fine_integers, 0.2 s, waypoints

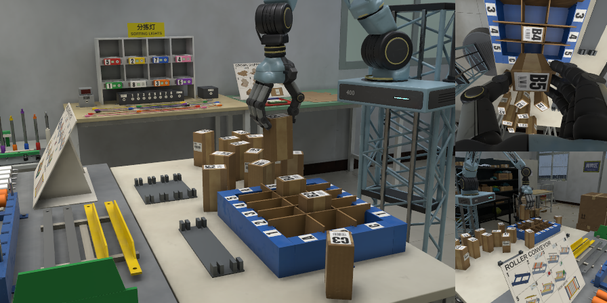R 623 35 296, -6 0 -100, 96 -28 -6, 68, tips 0 -46 176, 30 44 178, 0 45 178, -30 40 178. Camera 1574 1032 548, -59 -77 -25, -79 61 -2
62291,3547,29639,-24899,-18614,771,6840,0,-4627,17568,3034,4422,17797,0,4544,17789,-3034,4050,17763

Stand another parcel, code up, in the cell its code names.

62359,4547,28528,-25026,-18368,720,5355,0,-3671,17463,3034,3856,17722,0,3853,17706,-3034,3884,17749
